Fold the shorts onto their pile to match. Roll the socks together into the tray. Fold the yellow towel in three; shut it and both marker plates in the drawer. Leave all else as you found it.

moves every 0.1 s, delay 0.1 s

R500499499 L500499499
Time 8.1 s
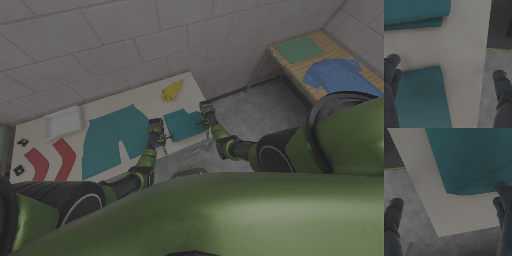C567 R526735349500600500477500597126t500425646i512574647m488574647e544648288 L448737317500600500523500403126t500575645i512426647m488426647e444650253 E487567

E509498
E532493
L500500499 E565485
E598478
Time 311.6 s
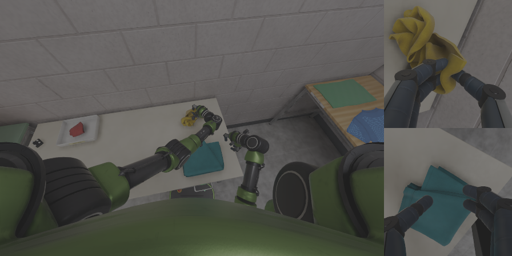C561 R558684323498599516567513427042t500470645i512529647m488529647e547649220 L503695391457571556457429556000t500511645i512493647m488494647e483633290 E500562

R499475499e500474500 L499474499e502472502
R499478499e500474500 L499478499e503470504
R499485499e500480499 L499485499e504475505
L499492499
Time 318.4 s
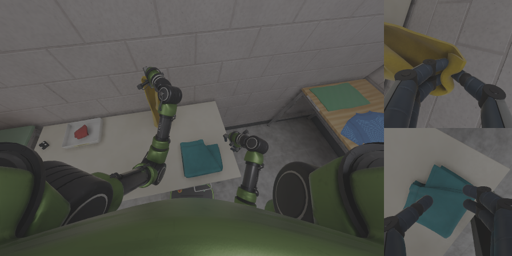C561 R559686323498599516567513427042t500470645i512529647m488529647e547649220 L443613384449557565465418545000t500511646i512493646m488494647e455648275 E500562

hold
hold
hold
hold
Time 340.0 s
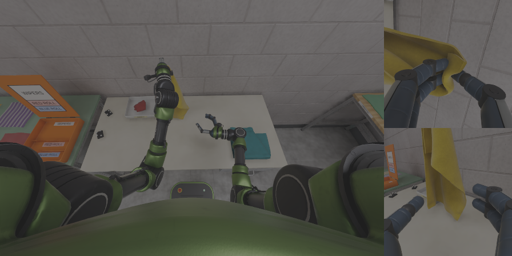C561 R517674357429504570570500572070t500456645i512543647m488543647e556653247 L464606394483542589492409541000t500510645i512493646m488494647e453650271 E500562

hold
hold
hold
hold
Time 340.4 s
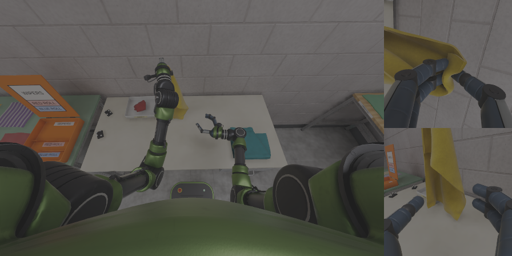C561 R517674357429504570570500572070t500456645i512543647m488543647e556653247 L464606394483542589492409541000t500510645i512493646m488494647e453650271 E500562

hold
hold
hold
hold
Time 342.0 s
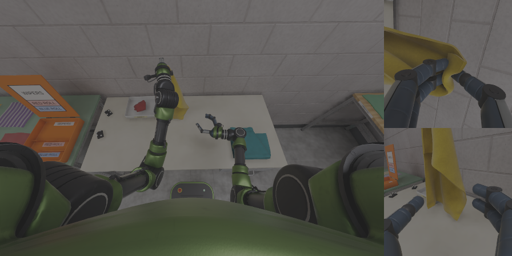C561 R517674357429504570570500572070t500456645i512543647m488543647e556653247 L464606394483542589492409541000t500510645i512493646m488494647e453650271 E500562

hold
hold
hold
hold
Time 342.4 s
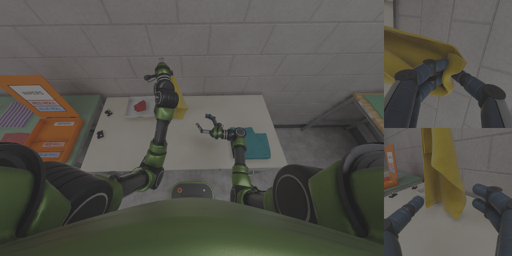C561 R517674357429504570570500572070t500456645i512543647m488543647e556653247 L464606394483542589492409541000t500510645i512493646m488494647e453650271 E500562

R486496501500503500500t500505500i500495500m500495500
R472492503500507500500m500490500
R459488504500510500500t500505500m500495500
R454486504500511500500t500505500i500495500m500495500
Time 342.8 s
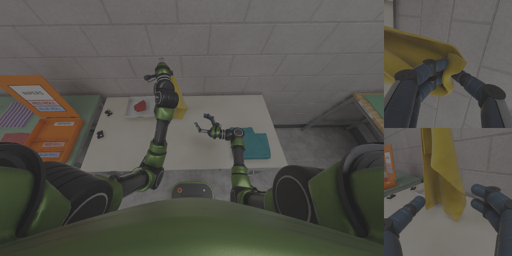C561 R509672359433504574574500567060t500461645i512539647m488536647e555653244 L463606394483542589492409541000t500510645i512493646m488494647e453650270 E500562

R449484504500512500500t500505500i500495500m500497500
R446483505500513500500t500501500i500499500m500499500
R445483506500514501500t500509499i500493499m500492499
R445483506501514501500t500501500i500499500m500499500
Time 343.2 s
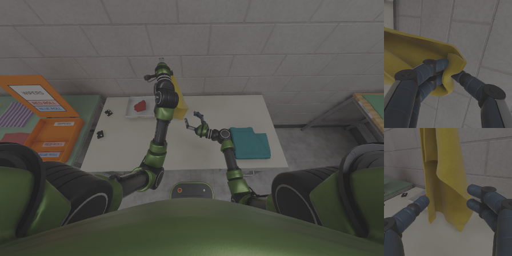C561 R493667361444504583583500556053t500464645i512535647m488534647e557653241 L464606394483542589492409541000t500510645i512493646m488494647e453650271 E500562

R446484506500513500500t500509499i500493499m500493499
R449484505500512500500t500498500i500501500m500502500
R453485504500511500500i500501500
R459487503501510500500
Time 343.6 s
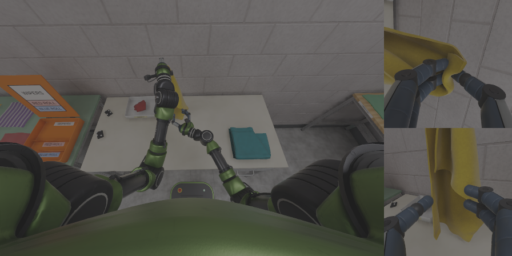C561 R475662364458504591591500542044t500469645i512531646m488530646e556653246 L464606394483542589492409541000t500510645i512493646m488494647e453650271 E500562

R473491502
R488495500500503500500
hold
hold
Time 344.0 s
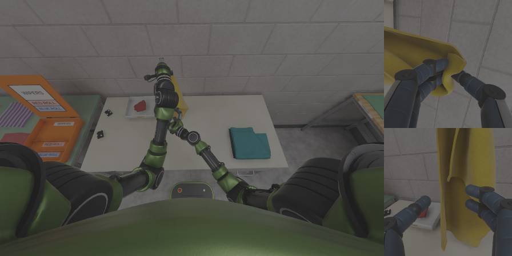C561 R466659364465504594594500535049t500466645i512533646m488533646e554653249 L464606394483542589492409541000t500510645i512493646m488494647e453650271 E500562

hold
hold
hold
hold
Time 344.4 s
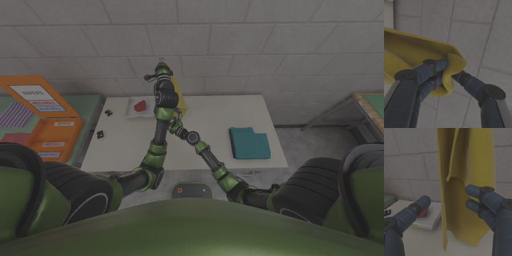C561 R466659364465504594594500535049t500466645i512533646m488533646e554653249 L464606394483542589492409541000t500510645i512493646m488494647e453650271 E500562

hold
hold
hold
hold
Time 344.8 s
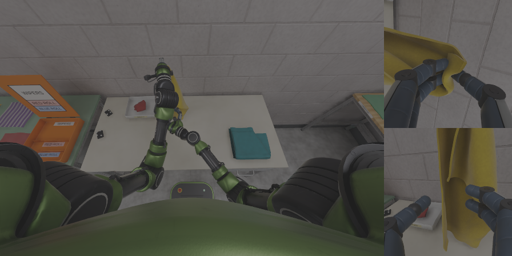C561 R466659364465504594594500535049t500466645i512533646m488533646e554653249 L464606394483542589492409541000t500510645i512493646m488494647e453650271 E500562

hold
hold
hold
hold
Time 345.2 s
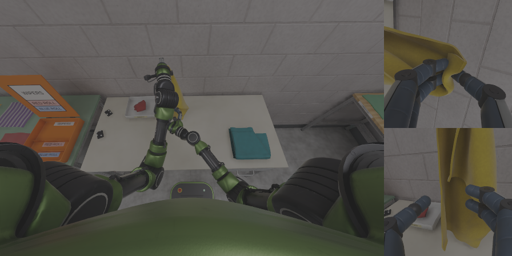C561 R466659364465504594594500535049t500466645i512533646m488533646e554653249 L464606394483542589492409541000t500510645i512493646m488494647e453650271 E500562

hold
hold
hold
hold
hold
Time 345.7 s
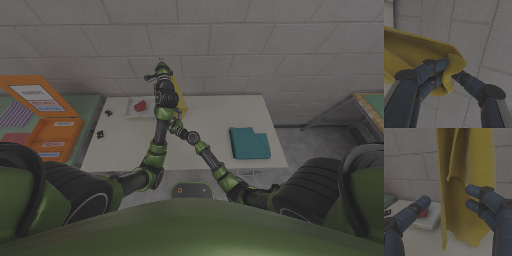C561 R466659364465504594594500535049t500466645i512533646m488533646e554653249 L464606394483542589492409541000t500510645i512493646m488494647e453650271 E500562

hold
R498498501t500503500i500496500m500496500
R496496504t500511500i500488500m500488500
R494494507500501501500t500511500i500488500
R493494507t500511500i500488500m500488500
R493493508t500503499i500497499m500497499
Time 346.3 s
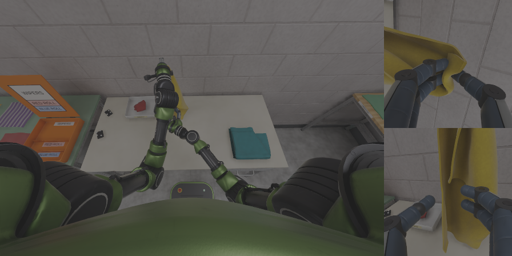C561 R464658367466504594594501534026t500478645i512521647m488521646e552653251 L464606394483542589492409541000t500510645i512493646m488494647e453650271 E500562

R493493508501501500500t500513496i500490497m500489497
R494494509t500502500i500499500m500499500
R494494510500502500500t500510497i500491498m500492498
R494495511t500497503i500501502m500501502
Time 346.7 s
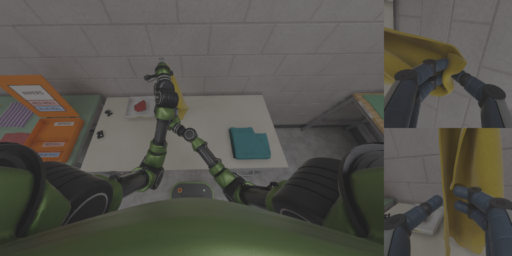C561 R462656370467503594594500533013t500485643i512515645m488515645e550653255 L464606394483542589492409541000t500510645i512493646m488494647e453650271 E500562

R494495511500502500500t500506499i500495499m500495499
R495496512t500496502i500502501m500503501
R496496512i500503501m500503501
R498497513500501500500
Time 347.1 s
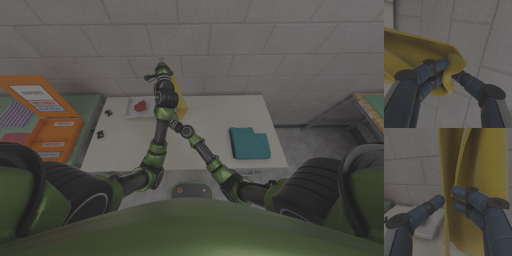C561 R460655374469503595595500531011t500486644i512513646m488514645e547652259 L464606394483542589492409541000t500510645i512493646m488494647e453650270 E500562

R499498513t500498501
R499498514
R499498514
R499499513
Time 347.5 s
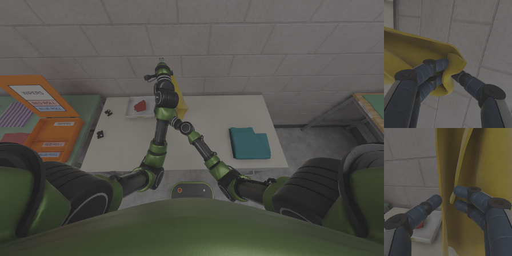C561 R459654380470503595595500530017t500483645i512516647m488517647e544651263 L464606394483542589492409541000t500510645i512493646m488494647e453650270 E500562

R500499513
R500499512
R501499512
R500499511
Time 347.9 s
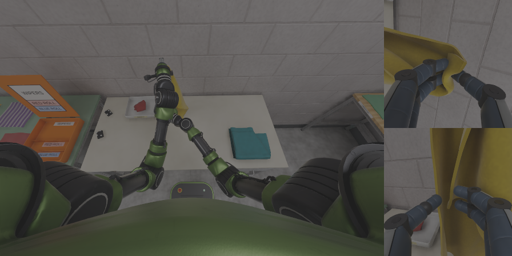C561 R459654385469503595595500531017t500482646i512517647m488517647e542650266 L464606394483542589492409541000t500510645i512493646m488494647e453650270 E500562

R500499510
R500499509
R500499508
R501499505
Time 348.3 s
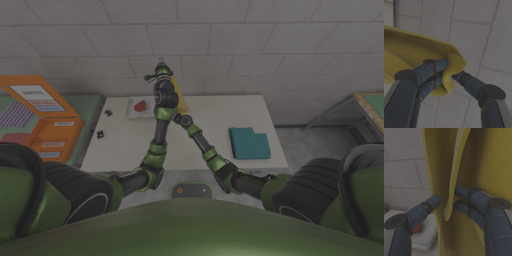C561 R459654389469503595595500531017t500483646i512517647m488517647e541649269 L464606394483542589492409541000t500510645i512493646m488494647e453650270 E500562

hold
hold
hold
hold
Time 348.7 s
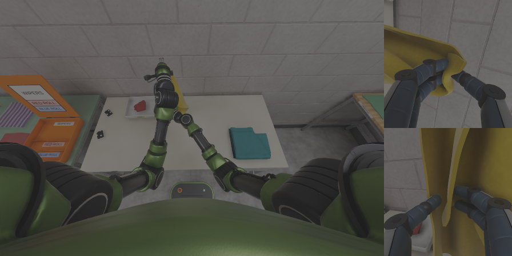C561 R459654390469503595595500531017t500483646i512517647m488517647e540649270 L464606394483542589492409541000t500510645i512493646m488494647e453650270 E500562

R500499499
hold
hold
hold
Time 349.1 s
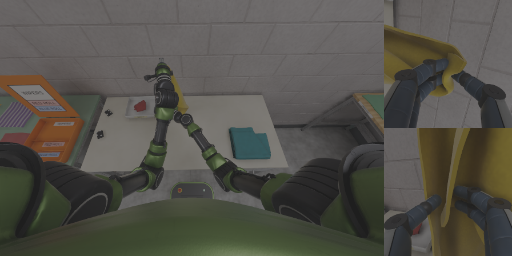C561 R459654390469503595595500531017t500483646i512517647m488517647e540649270 L464606394483542589492409541000t500510645i512493646m488494647e453650270 E500562

hold
hold
hold
hold
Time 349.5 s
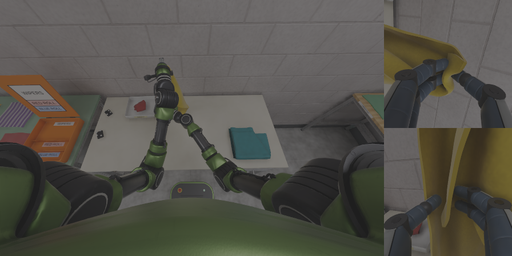C561 R459654390469503595595500531017t500483646i512517647m488517647e540649270 L464606394483542589492409541000t500510645i512493646m488494647e453650270 E500562

hold
hold
hold
hold
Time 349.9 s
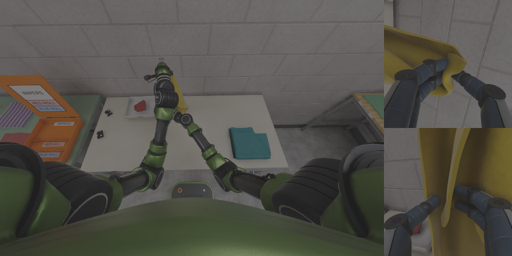C561 R459654390469503595595500531017t500483646i512517647m488517647e540649270 L464606394483542589492409541000t500510645i512493646m488494647e453650270 E500562

hold
hold
hold
hold
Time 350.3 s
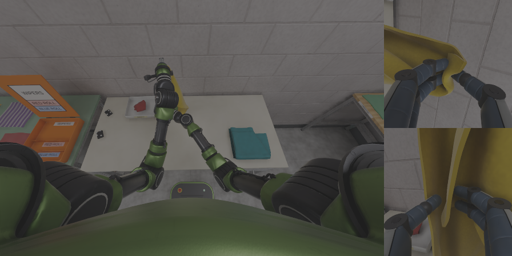C561 R459654390469503595595500531017t500483646i512517647m488517647e540649270 L464606394483542589492409541000t500510645i512493646m488494647e453650270 E500562

hold
hold
hold
hold
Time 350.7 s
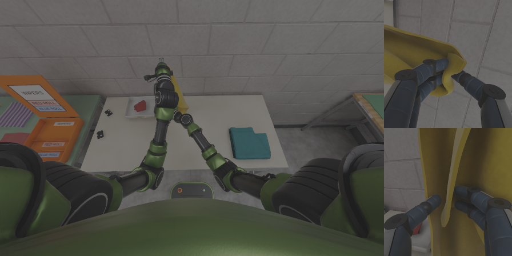C561 R459654390469503595595500531017t500483646i512517647m488517647e540649270 L464606394483542589492409541000t500510645i512493646m488494647e453650270 E500562

hold
hold
hold
hold
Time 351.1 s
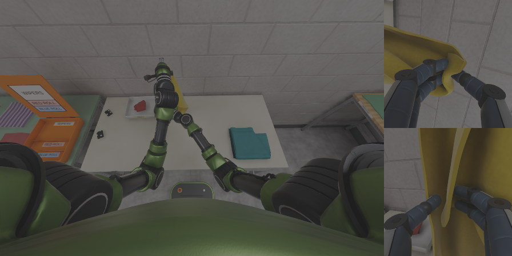C561 R459654390469503595595500531017t500483646i512517647m488517647e540649270 L464606394483542589492409541000t500510645i512493646m488494647e453650270 E500562

hold
hold
hold
hold
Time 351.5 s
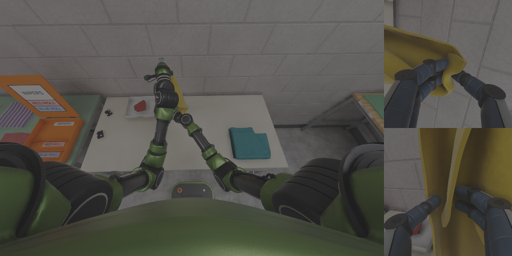C561 R459654390469503595595500531017t500483646i512517647m488517647e540649270 L464606394483542589492409541000t500510645i512493646m488494647e453650270 E500562

hold
hold
Rt500503500i500497500m500497500
Rt500505500i500495500m500495500
